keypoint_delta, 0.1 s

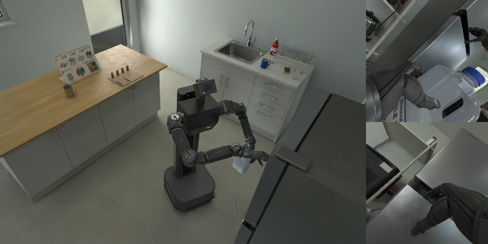R 553 1153 952, 74 53 -41, 47 -85 -25, 80, tips 13 -7 104, 17 85 105, 3 86 105, -10 87 103, -24 86 87. L 545 1438 1226, -75 0 -66, -66 0 75, 62, tips 13 -2 105, 17 -76 106, 2 -76 105, -12 -77 102, -24 -76 91. Base. Camera 2287, 2 66 75, 100 -4 0

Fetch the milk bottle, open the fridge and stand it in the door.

R521500480503495497498502500t500500500i500500500m500500500l500501500 L500498500509500489489501512t508458491i500520499m501512499r500505500l500503501 B500500500
